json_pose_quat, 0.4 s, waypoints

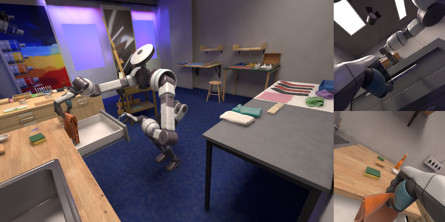R 874 -11 1003, 24 -3 -97, 96 -17 24, 3, tips 13 39 153, 31 60 154, 6 65 155. L 515 -1 793, 98 2 -21, -21 -1 -98, 0, tips 22 -51 152, 30 -66 155, 6 -64 153. Base. Camera 935 1226 1407, -57 -71 -41, -75 65 -8
{"right": {"position": [0.874, -0.011, 1.003], "rotation": [0.087, 0.761, 0.638, 0.083], "gripper": 0.003, "thumb": [0.013, 0.039, 0.153], "index": [0.031, 0.060, 0.154], "middle": [0.006, 0.065, 0.155]}, "left": {"position": [0.515, -0.001, 0.793], "rotation": [0.447, -0.555, 0.545, -0.441], "gripper": 0.000, "thumb": [0.022, -0.051, 0.152], "index": [0.030, -0.066, 0.155], "middle": [0.006, -0.064, 0.153]}, "base": [0.000, 0.000, 0.000]}

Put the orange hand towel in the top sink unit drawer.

{"right": {"position": [0.881, -0.006, 1.003], "rotation": [0.103, 0.787, 0.603, 0.086], "gripper": 0.000, "thumb": [0.025, 0.073, 0.142], "index": [0.028, 0.041, 0.145], "middle": [0.007, 0.052, 0.149]}, "left": {"position": [0.500, 0.000, 0.794], "thumb": [0.024, -0.083, 0.137], "index": [0.028, -0.039, 0.143], "middle": [0.006, -0.059, 0.150]}}
